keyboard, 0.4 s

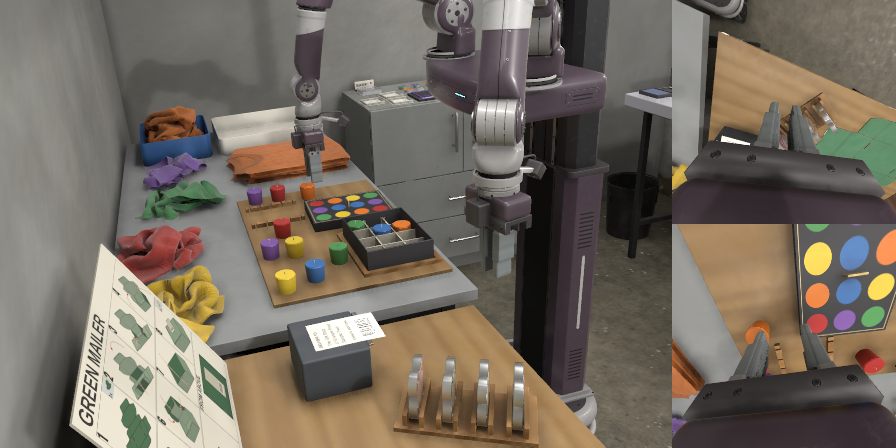R -100 545 1559, 1 100 0, 26 -1 -97, 46. L 208 476 879, 1 100 -1, 45 -1 -89, 16. Base. Camera 634, -3 40 91, 100 8 0

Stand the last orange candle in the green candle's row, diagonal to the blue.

R> a22 f9 w40 x1
